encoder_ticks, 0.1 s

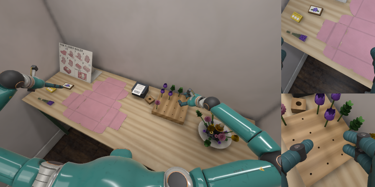R joints 94 104 -82 113 99 -32 73, 550 -338 224, 65 34 -68, 65 -71 27, 45, tips 0 -31 145, 12 30 147, -12 30 147. L joints 30 104 21 111 -95 92 -61, 457 465 386, 60 23 -77, 8 -97 -23, 126, tips 0 75 145, 12 -74 147, -12 -74 147. Torso joints 454. Base. Camera 6 -117 898, 64 7 -76, 9 -100 -2
3119,3226,1119,3339,3180,1681,2884,45,0,-31,145,12,30,147,-12,30,147,2390,3233,2292,3308,964,3094,1349,126,0,75,145,12,-74,147,-12,-74,147,454,0,0,2048

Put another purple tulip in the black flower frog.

3151,3154,1032,3307,3029,1814,3163,45,0,-32,145,12,31,147,-12,30,147,2390,3233,2293,3307,964,3095,1349,126,0,75,145,12,-74,147,-12,-74,147,454,0,0,2048
